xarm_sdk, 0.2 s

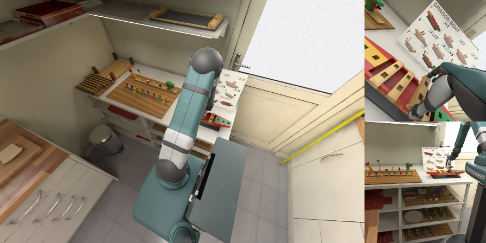R 69 -517 922, -2 0 -100, 2 -100 0, 63, tips 15 -5 124, 15 100 126, 6 45 63. Base. Head -65 55. Camera -30 107 1670, 24 -52 -82, -91 -42 0
arm.set_servo_cartesian([68.6, -517.3, 922.3, -179.9, 1.1, 0.9])
arm.set_gripper_position(556)
arm.move_thumb(15.3, -5.5, 124.4)
arm.move_index(15.4, 99.7, 125.7)
arm.move_middle(6.4, 44.9, 62.5)
base.move(0.0, 0.0, 0.0)
head.move(-65.0, 55.1)

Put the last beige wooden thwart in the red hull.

arm.set_servo_cartesian([74.5, -518.0, 912.2, -180.0, 0.8, 1.3])
arm.set_gripper_position(423)
arm.move_thumb(16.0, 11.6, 126.4)
arm.move_index(15.7, 82.6, 128.7)
arm.move_middle(6.4, 44.9, 62.4)
base.move(-0.2, 0.0, 0.0)
